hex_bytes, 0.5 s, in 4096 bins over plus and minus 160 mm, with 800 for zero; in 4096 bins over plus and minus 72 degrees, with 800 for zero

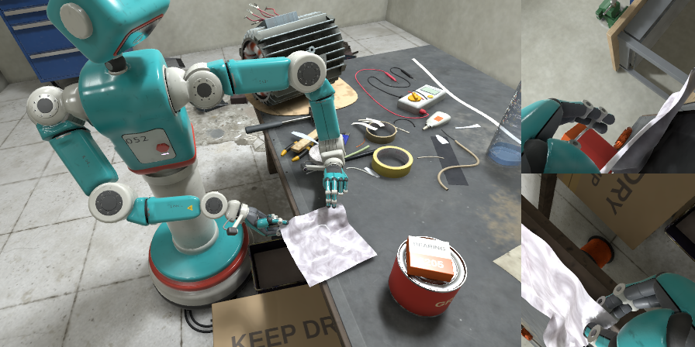R 3 535 434, 97 -21 -11, 21 98 -2, 0, tips 11 27 81, 16 36 82, 4 35 82, -6 27 41, -14 26 37. L 104 517 467, -9 67 -74, 8 74 66, 49, tips 10 -2 82, 15 -61 83, 4 -61 83, -7 -26 44, -14 -26 40. Camera 552, -6 66 75, 100 10 0

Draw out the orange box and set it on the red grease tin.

800800800800800800FF78008008008008008008008008008008008008008008007FF79B8C18008008007B98007B28007FF85A7FF7FF864800800800800800800800
